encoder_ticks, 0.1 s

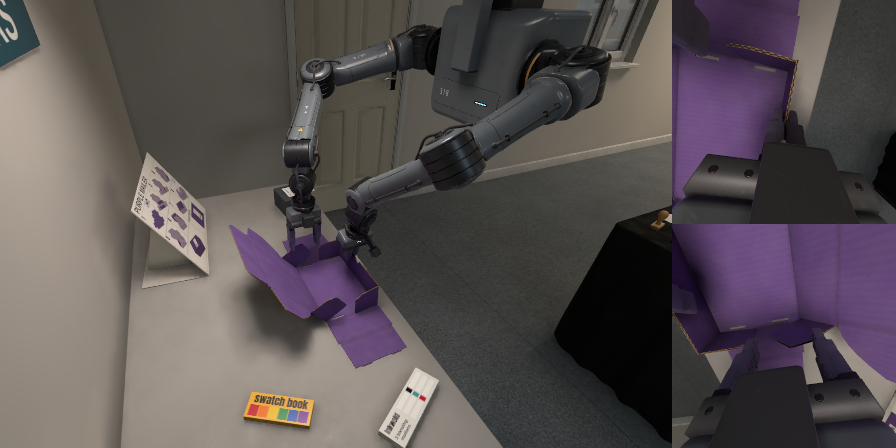R joints 77 21 -114 77 -57 -6 58, 505 -128 97, 3 4 -100, 100 -2 3, 71. L joints 73 8 -123 84 -34 -5 74, 382 -56 59, -6 -34 -94, -100 2 5, 7. Torso joints 549. Base. Camera 833 718 760, -38 -74 -55, -89 45 2
2924,2290,756,2930,1400,1980,2706,71,2884,2135,643,3008,1658,1993,2886,7,549,0,0,2048

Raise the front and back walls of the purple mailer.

2912,2314,760,2967,1407,1976,2712,70,2876,2132,640,2997,1665,1993,2881,0,548,0,0,2048
